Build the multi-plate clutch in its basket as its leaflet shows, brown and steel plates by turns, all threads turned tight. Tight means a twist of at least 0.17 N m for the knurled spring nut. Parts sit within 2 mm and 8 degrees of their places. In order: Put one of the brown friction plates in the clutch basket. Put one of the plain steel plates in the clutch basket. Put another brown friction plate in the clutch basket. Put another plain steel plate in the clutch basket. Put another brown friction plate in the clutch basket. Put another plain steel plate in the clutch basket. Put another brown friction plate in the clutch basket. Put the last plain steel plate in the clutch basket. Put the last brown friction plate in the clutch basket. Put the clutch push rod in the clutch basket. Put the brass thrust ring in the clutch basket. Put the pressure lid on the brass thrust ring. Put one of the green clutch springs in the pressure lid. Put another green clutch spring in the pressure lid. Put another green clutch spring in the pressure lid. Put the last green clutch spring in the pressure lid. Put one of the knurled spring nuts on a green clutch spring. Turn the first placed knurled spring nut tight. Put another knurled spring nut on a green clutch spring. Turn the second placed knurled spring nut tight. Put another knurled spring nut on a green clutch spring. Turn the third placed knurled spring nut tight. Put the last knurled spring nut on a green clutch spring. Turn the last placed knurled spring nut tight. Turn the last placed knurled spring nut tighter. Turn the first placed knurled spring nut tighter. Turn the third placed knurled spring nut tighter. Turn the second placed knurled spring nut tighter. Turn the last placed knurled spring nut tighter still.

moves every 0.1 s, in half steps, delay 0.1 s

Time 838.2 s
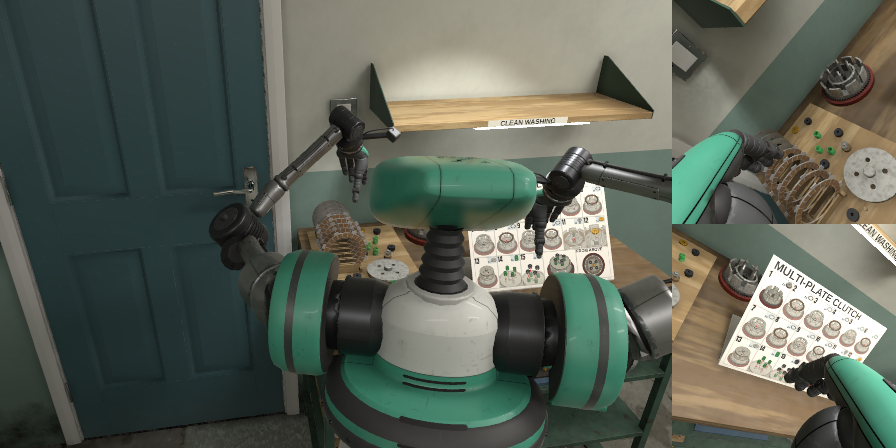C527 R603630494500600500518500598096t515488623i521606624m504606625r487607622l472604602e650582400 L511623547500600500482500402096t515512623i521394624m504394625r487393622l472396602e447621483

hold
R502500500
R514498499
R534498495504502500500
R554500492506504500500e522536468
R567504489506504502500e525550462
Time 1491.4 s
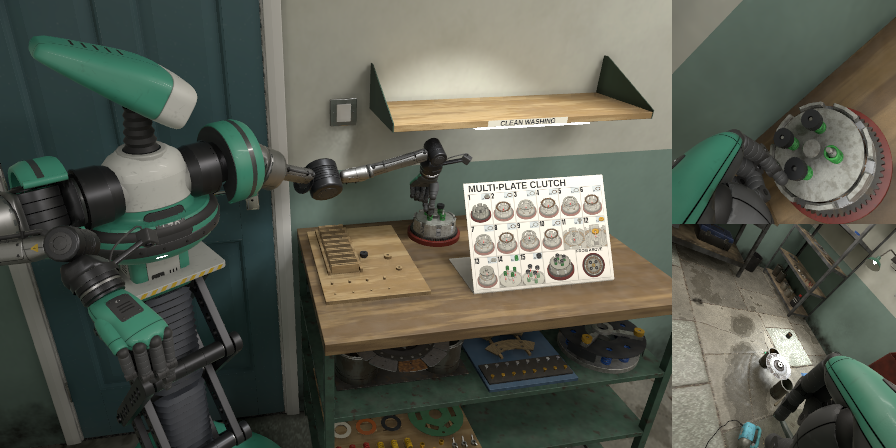C527 R432630388511599492579486440004t515532625i516561626m507543574r490540566l479539559e323594406 L570671617502598480510480403026t514482624i514426625m507456574r490460566l478461560e488634587

L514504520i501497501
L522504518
L526504511i501496501
L527504505i502500501
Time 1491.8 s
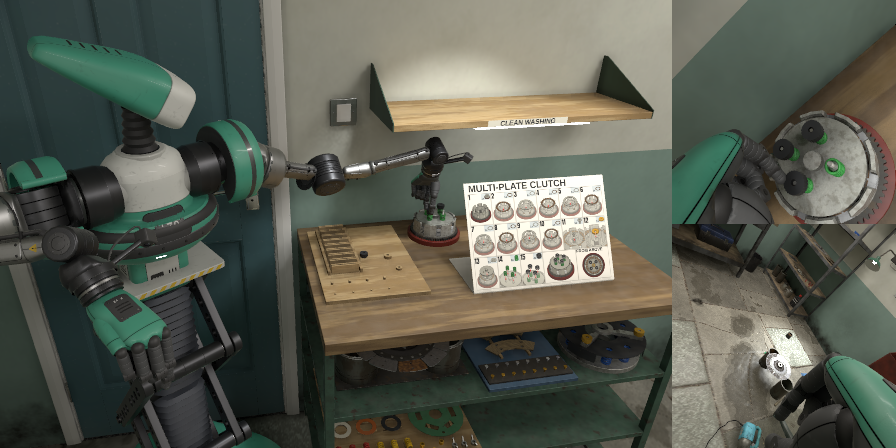C527 R432630388511599492579486440004t515532625i516561626m507543574r490540566l479539559e323594406 L572671621501598480511480403028t514482624i514422625m507456574r490460566l478461560e491630587

L525502497
L521498492i502505500
L515496486
L510496480i500506499
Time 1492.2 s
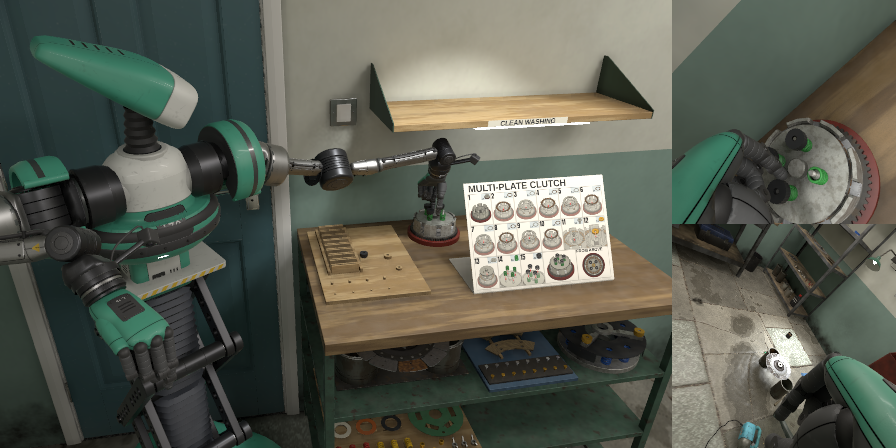C527 R433630388511599492579486440004t515532625i516561626m507543574r490540566l479539559e323594406 L577672620501598479510479403029t514482624i516420626m507456574r490460566l478461560e495625584

L510494483i499506499
L512488488
L505482496
L492480502i500499500
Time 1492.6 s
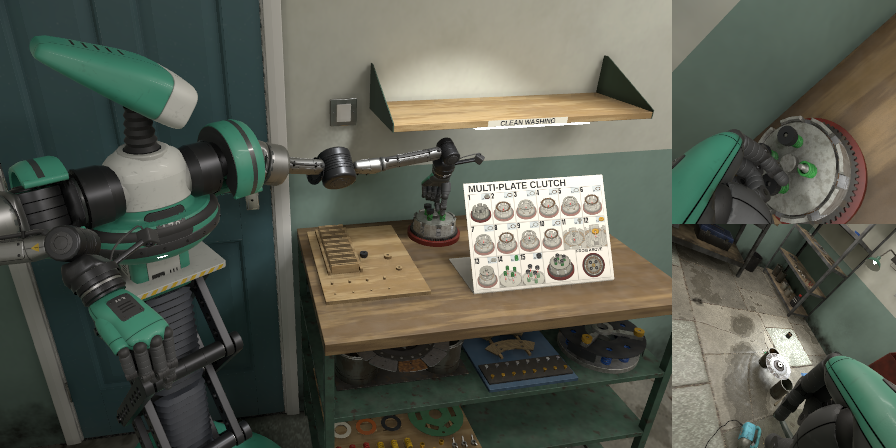C527 R433630388511599492579486440004t515532625i516561626m507543574r490540566l479539559e323594406 L580670617502598479510479403025t514482624i515427625m507456574r490460566l478461560e497623582

L472488500
L449496495i500498500
L443498498
L462498501
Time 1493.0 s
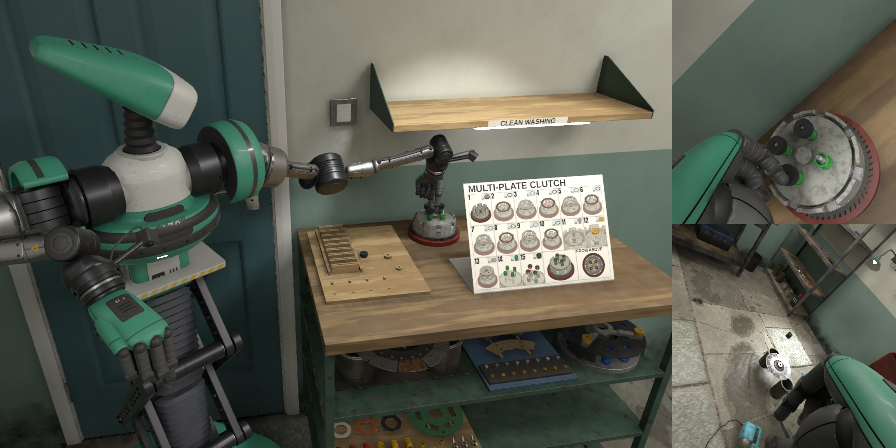C527 R433630388511599492579486440004t515532625i516561626m507543574r490540566l479539559e323594406 L572668616502598480510480403026t514482624i515425625m507456574r490460566l478461560e492629586

hold
hold
hold
L499508497
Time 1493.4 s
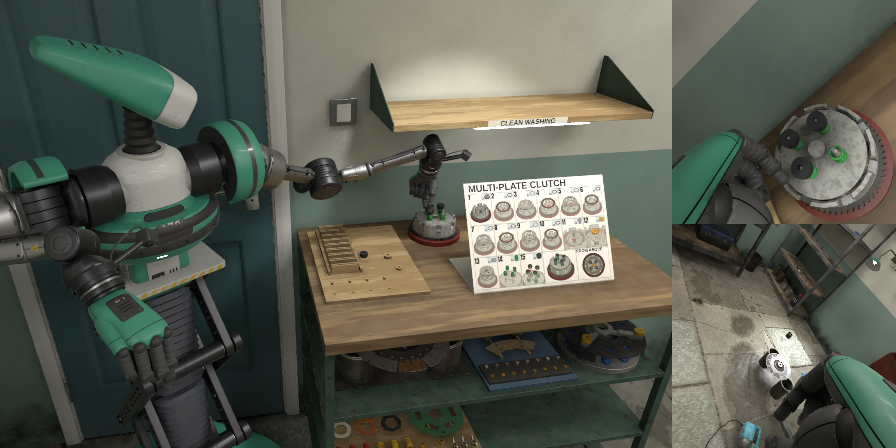C527 R433630388511599492579486440004t515532625i516561626m507543574r490540566l479539559e323594406 L570668617502598480510479403026t514482624i515425625m507456574r490460566l478461560e488633588

L500516496
L506518501
L512514507
L511508513
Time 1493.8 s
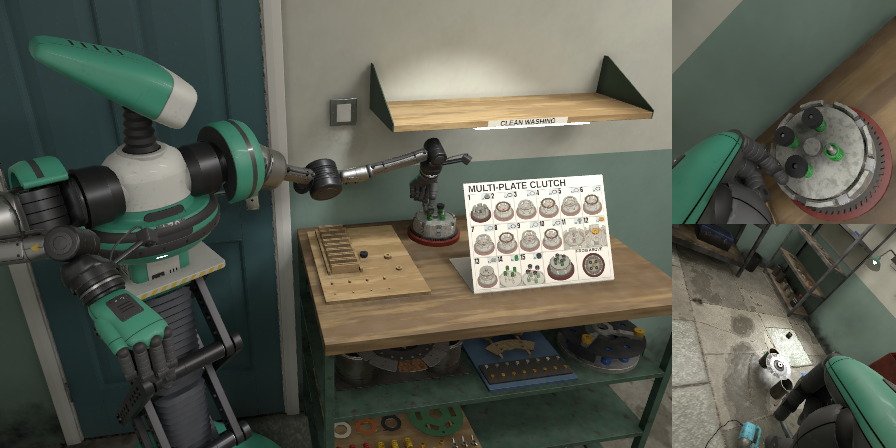C527 R432630388511599492579486440004t515532625i516561626m507543574r490540566l479539559e323594406 L570671617501598479510479403026t514482624i515425625m507456574r490460566l478461560e488634588

L508504519
L515504518i501496501
L523504516
L529506510i501494501
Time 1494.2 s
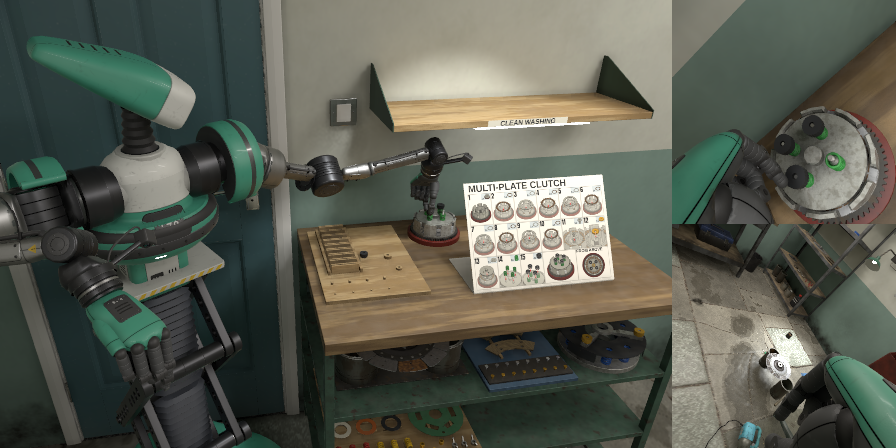C527 R432630388511599492579486440004t515532625i516561626m507543574r490540566l479539559e323594406 L571671619501598480511480403025t514482624i514427625m507456574r490460566l478461560e490631587

L528510503498502499500i502497501
L526510495
L522508490i502503500
L514498485i501507500
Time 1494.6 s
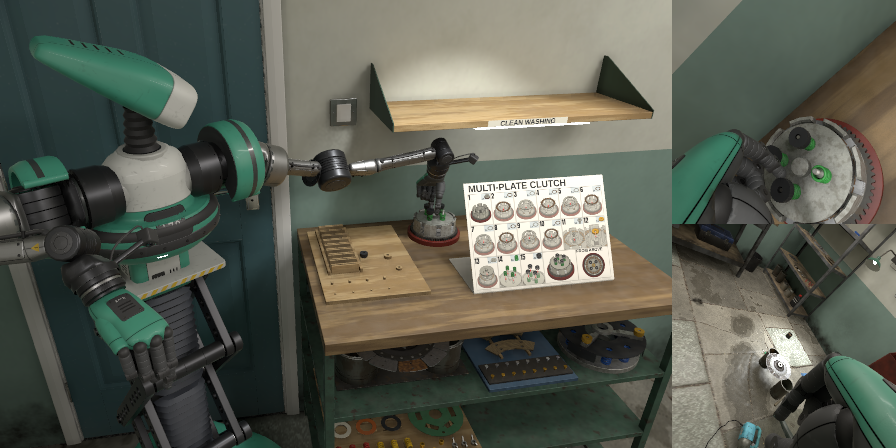C527 R433630388511599492579486440004t515532625i516561626m507543574r490540566l479539559e323594406 L577672620501598479510479403029t514482624i515419626m507456574r490460566l478461560e494626585

L507494481i501506500
L510490483i500507500
L511484490i499506499
L503482499i499503499
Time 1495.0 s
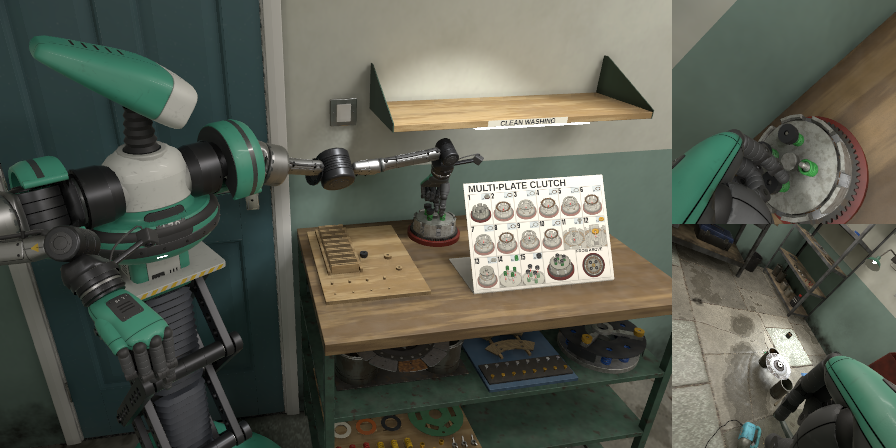C527 R432630388511599492579486440004t515532625i516561626m507543574r490540566l479539559e323594406 L579671617502598479510479403026t514482624i516425626m507456574r490460566l478461560e497624582

L489484503i499499500
L468492499
L450496498
L453506497e455548529
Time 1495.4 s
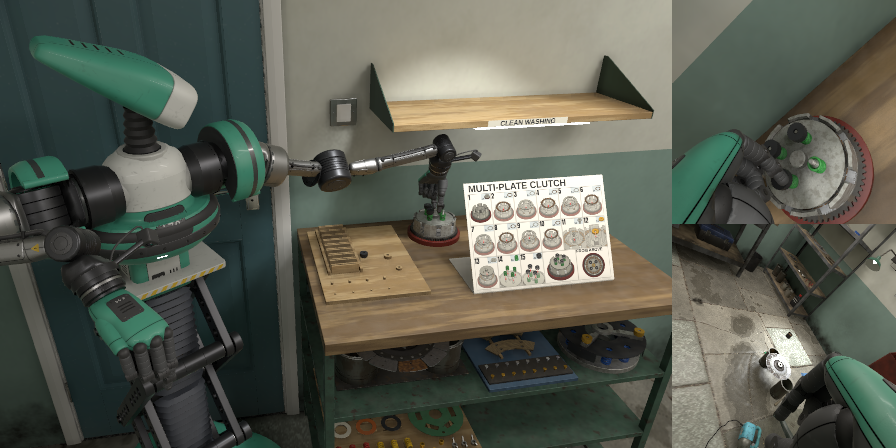C527 R433630388511599492579486440004t515532625i516561626m507543574r490540566l479539559e323594406 L575668617502598479510479403026t514482624i515425626m507456574r490460566l478461560e494626585

L470514496
L493520500
L508516507
L511508513
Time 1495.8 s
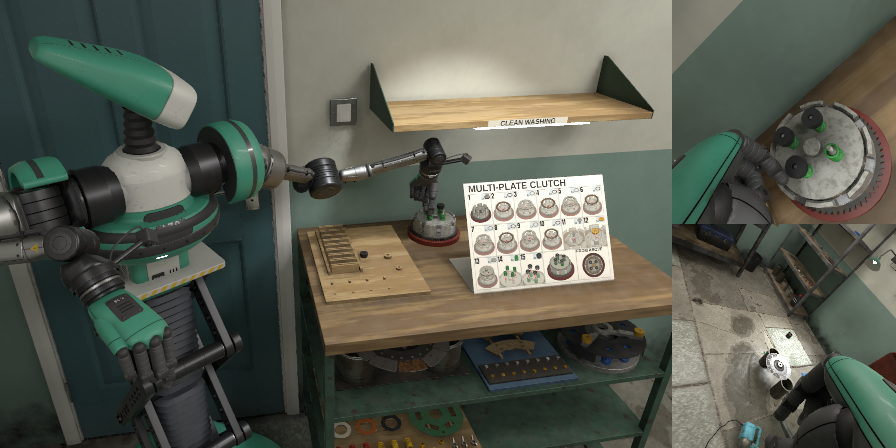C527 R432630388511599492579486440004t515532625i516561626m507543574r490540566l479539559e323595406 L570671617502598479510479403026t514482624i515425626m507456574r490460566l478461560e488633588

L509502517
L515502518i501496500
L523502516
L529502510i502496500
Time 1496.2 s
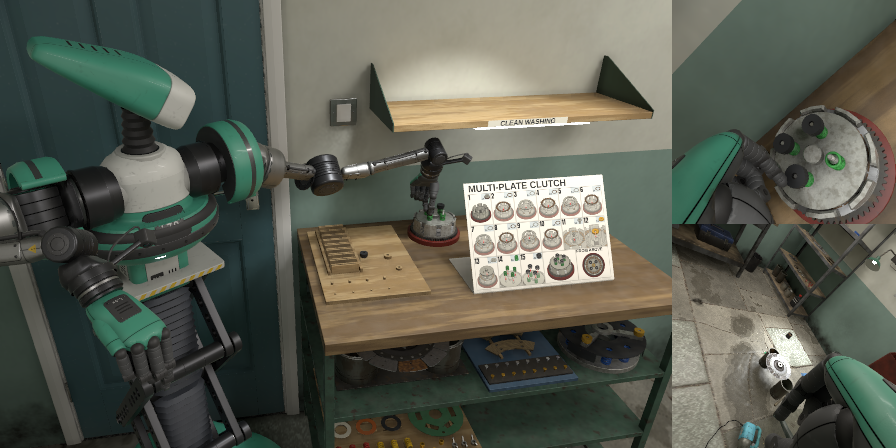C527 R432630388511599492579486440004t515532625i516561626m507543574r490540566l479539559e323595406 L571671620501598479511479403027t514482624i514424625m507456574r490460566l478461560e490631588

L527504502
L525500494
L521498489i502506500
L515496483i501507500
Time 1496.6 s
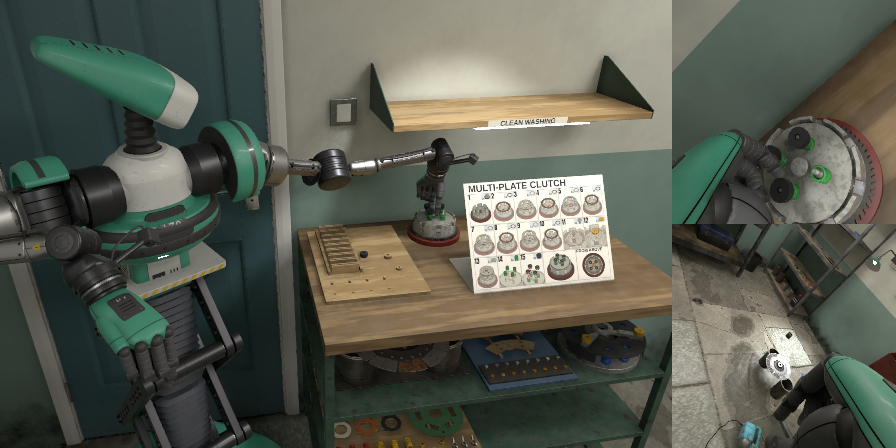C527 R433630388511599492579486440004t515532625i516561626m507543574r490540566l479539559e323595406 L576672620501598479510479403029t514482624i515418625m507456574r490460566l478461560e494626585

L511496481i500509500
L513492482
L512484488i499510499
L502480497
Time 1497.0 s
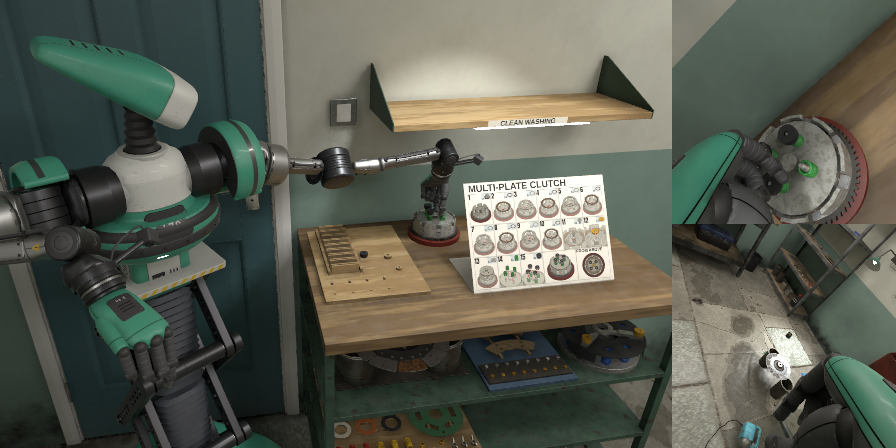C527 R433630388511599492579486440004t515532625i516561626m507543574r490540566l479539559e323595406 L579671617502598479510479403027t514482624i516424626m507456574r490460566l478461560e497624583

L487482502i500499500
L467490501i500496500
L452498499
L454508498
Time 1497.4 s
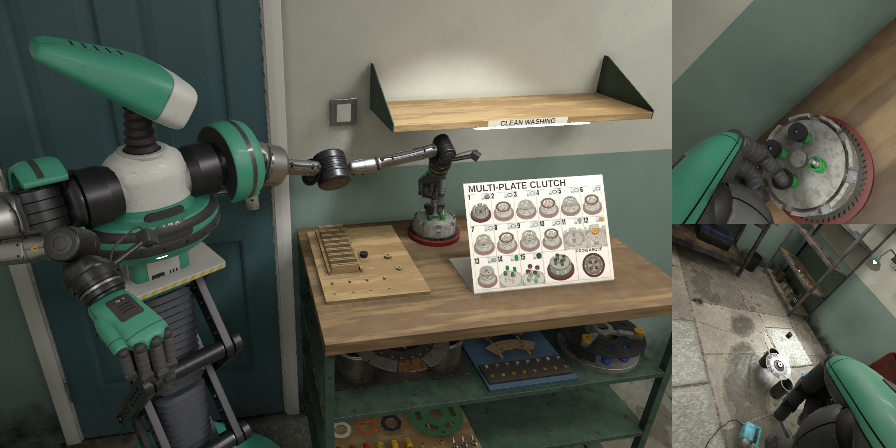C527 R433630388511599492579486440004t515532625i516561626m507543574r490540566l479539559e323595406 L575668617502598479510479403026t514482624i516426625m507456574r490460566l478461560e494626585

L470514496
L492518498
L507516504
L511510513
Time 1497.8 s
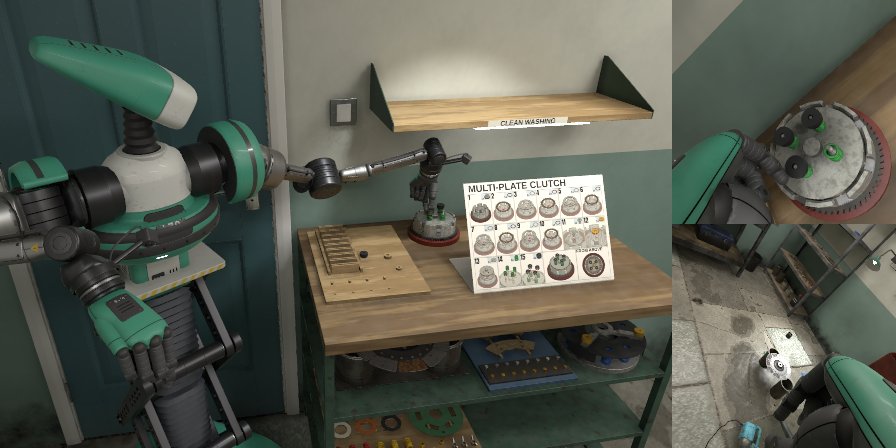C527 R432630388511599492579486440004t515532625i516561626m507543574r490540566l479539559e323595406 L570671616502598479510479403026t514482624i515425625m507456574r490460566l478461560e488633588

L509504520
L515504518i500496501
L522504518i501493502
L528506512i501491502
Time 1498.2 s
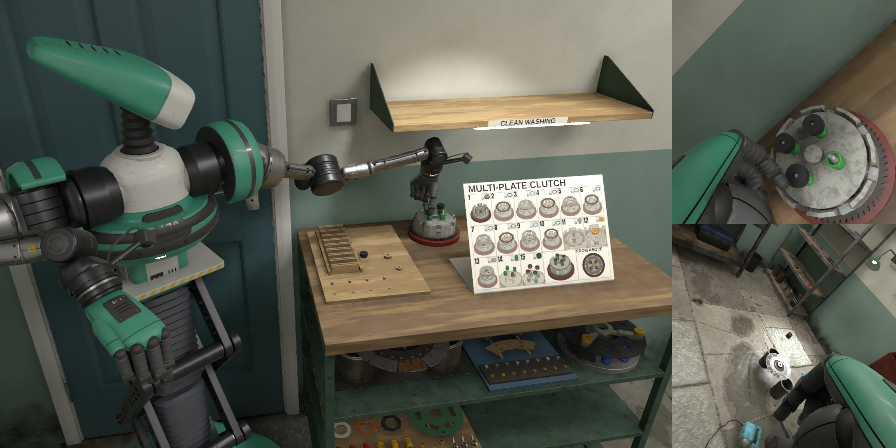C527 R432630388512599492579486440004t515532625i516561626m507543574r490540566l479539559e323595406 L571670619501598479511479403024t514482624i514430624m507456574r490460566l478461560e490631588

L532510505i501493501
L528514496i502496501
L524514491
L518514485
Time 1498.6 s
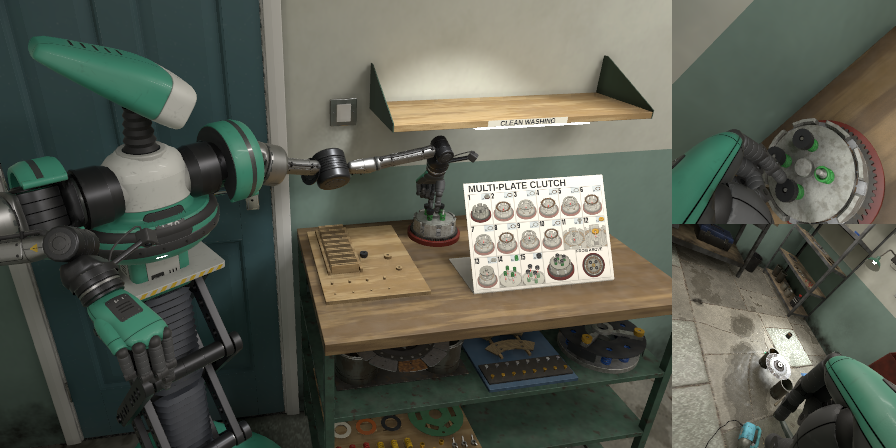C527 R432630388511599492579486440004t515532625i516561626m507543574r490540566l479539559e323595406 L576670620502598480510480403028t514482624i514421625m507456574r490460566l478461560e494625586

L513510482
L513502482i501504500
L513488487i500507500
L502480497
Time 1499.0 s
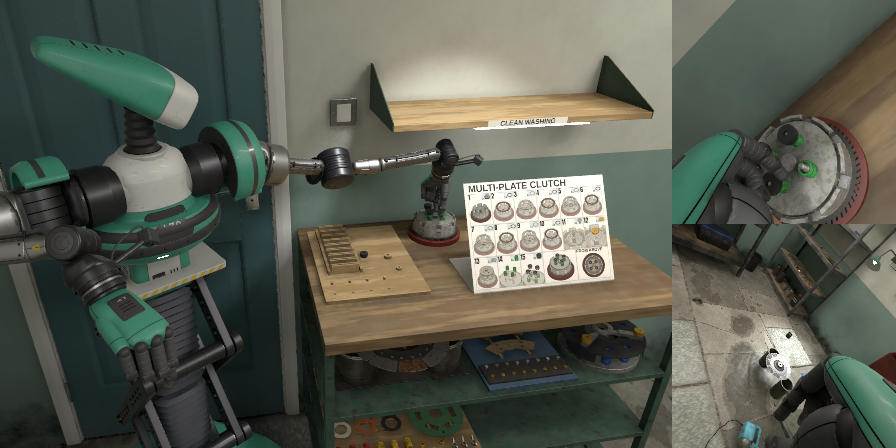C527 R433630388511599492579486440004t515532625i516561626m507543574r490540566l479539559e323595406 L579671617501598479510479403028t514482624i516421626m507456574r490460566l478461560e497624583

L487482502i499503499e486500520
L469490500i499501499
L454496498
L453508500
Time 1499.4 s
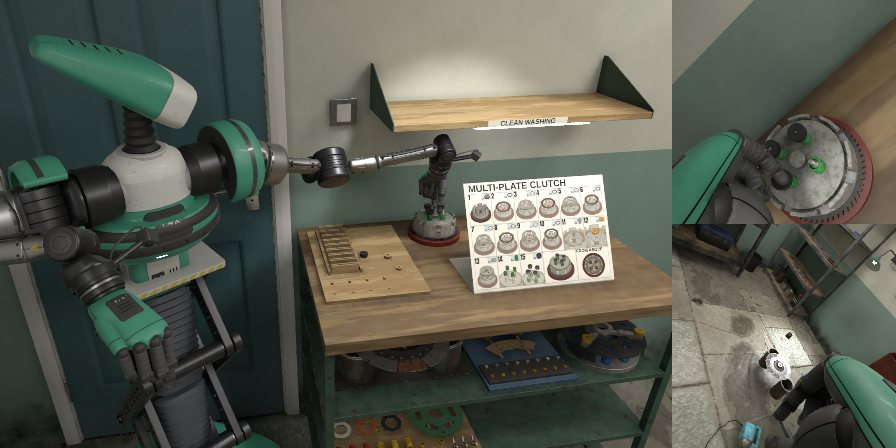C527 R433630388511599492579486440004t515532625i516561626m507543574r490540566l479539559e323594406 L575668616502598479510479403026t514482624i515425625m507456574r490460566l478461560e494624586

L467514497
L488516497
L505516503
L512510512
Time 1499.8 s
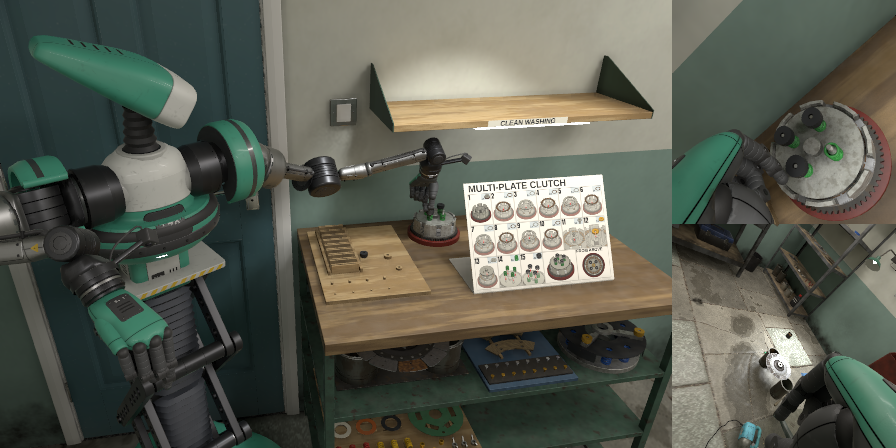C527 R432630388511599492579486440004t515532625i516561626m507543574r490540566l479539559e323594406 L570670616502598479510479403026t514482624i515425625m507456574r490460566l478461560e487633589

L509504520
L512502519
L520502517i501495501
L527504509i501494501
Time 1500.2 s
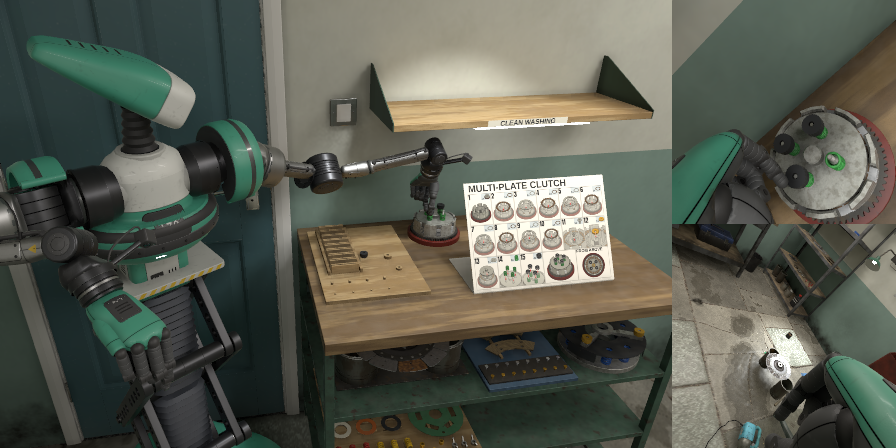C527 R432630388511599492579486440004t515532625i516561626m507543574r490540566l479539559e323594406 L571671619501598479510479403025t514482624i514429625m507456574r490460566l478461560e489630589

L527510505i502496501
L525512497
L524512491
L518514485
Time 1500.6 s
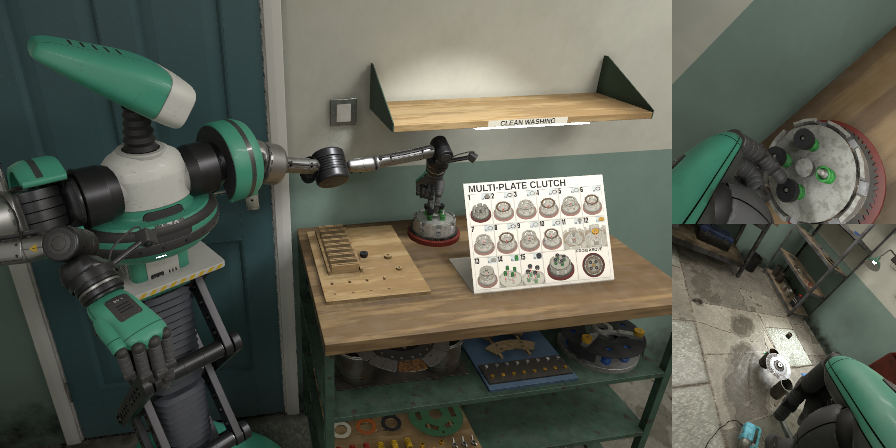C527 R432630388511599492579486440004t515532625i516561626m507543574r490540566l479539559e323594406 L576670620502598480510480403028t514482624i514422625m507456574r490460566l478461560e494625586

L516512481i502502501
L516508481i503504501
L516500484i502507500
L506488494i500508499
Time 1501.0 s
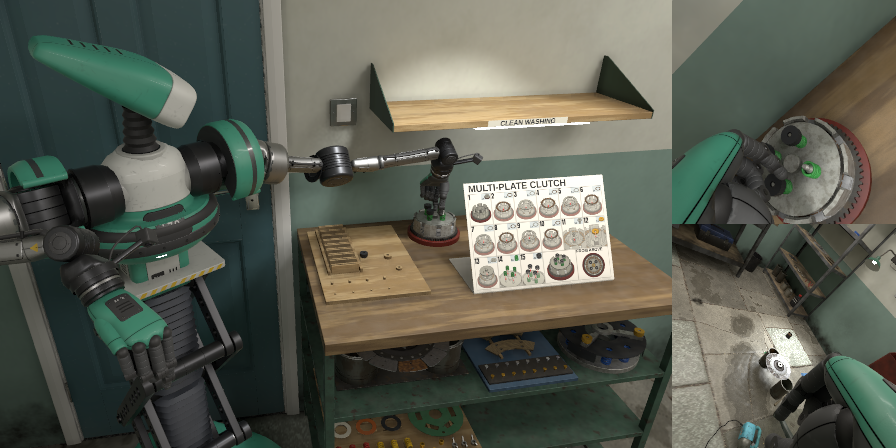C527 R432630388511599492579486440004t515532625i516561626m507543574r490540566l479539559e323594406 L579671617501598480510480403028t514482624i517421626m507456574r490460566l478461560e496623584

L493480500i499503499
L471486499i499500500
L451494496
L444500499i499499500
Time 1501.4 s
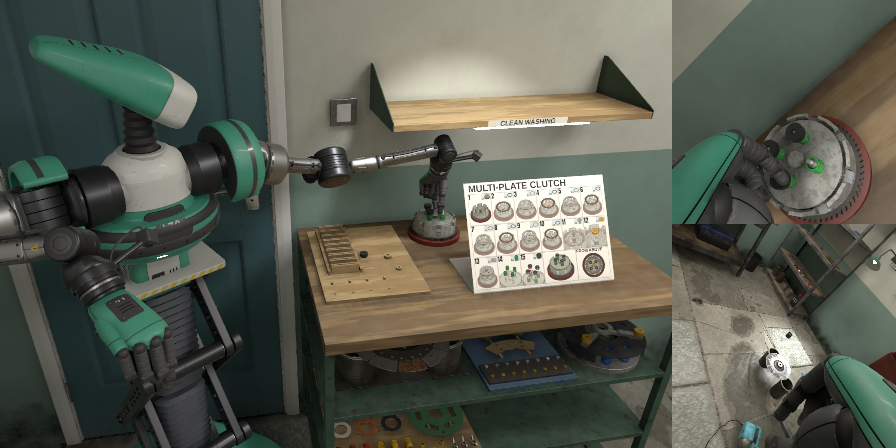C527 R432630388511599492579486440004t515532625i516561626m507543574r490540566l479539559e323594406 L576668616502598479510479403026t514482624i516425625m507456574r490460566l478461560e495624585

L463500499
L487500499
hold
hold
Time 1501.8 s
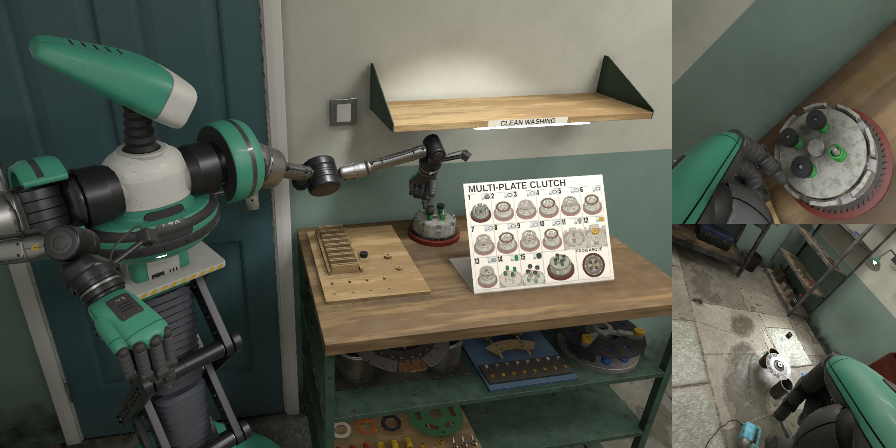C527 R433630388511599492579486440004t515532625i516561626m507543574r490540566l479539559e323594406 L569668616502598479510479403026t514482624i515425625m507456574r490460566l478461560e487632590

L496496495500504500500t500497500i500503500
L488496493499512497500t501497500l501500499
L474502485499530495500t501492499i501508499m500500498r500500498l501500498
L461510476498546492500t500499500i500501500m499500500r499500500l501500500
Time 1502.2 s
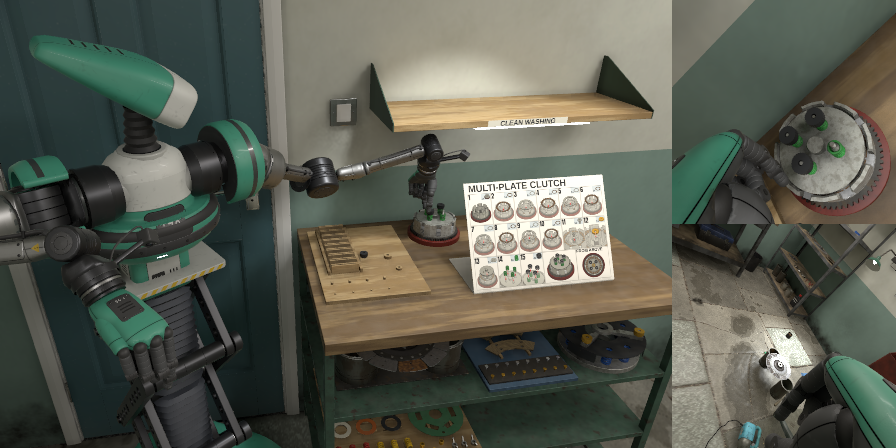C527 R433630388511599492579486440004t515532625i516561626m507543574r490540566l479539559e323594406 L568668615502598479503479402022t515479624i515428625m507456574r490460566l479461560e486634590

L450518470497558489500t500495499i500505499r500499500l500500499
L445524467497564486500t500502500i500498500r500500501l500500501
L442526465497568486500m500500501e398556514
L443524463497568486500t500503501e401544510
